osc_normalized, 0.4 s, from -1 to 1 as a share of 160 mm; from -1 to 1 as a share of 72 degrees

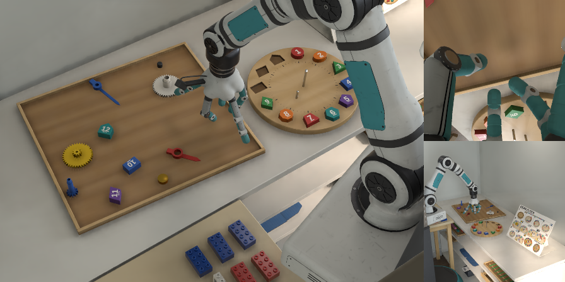R 537 -67 82, 1 -2 -100, -4 -100 2, 38, tips 0 -27 147, 112 -36 130, 16 22 147, -16 22 146, -111 -36 131. Base. Camera -101 772 1316, 38 -48 -79, -77 -64 2

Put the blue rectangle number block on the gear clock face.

[0.248, 0.657, 0.004, 0.003, 0.005, -0.022, 0.53, 0.000, 0.000, 0.000, 0.007, -0.004, -0.007, 0.000, 0.000, 0.000, 0.000, 0.000, 0.000, 0.000, 0.000, 0.000, 0.000, 0.000, 0.000]
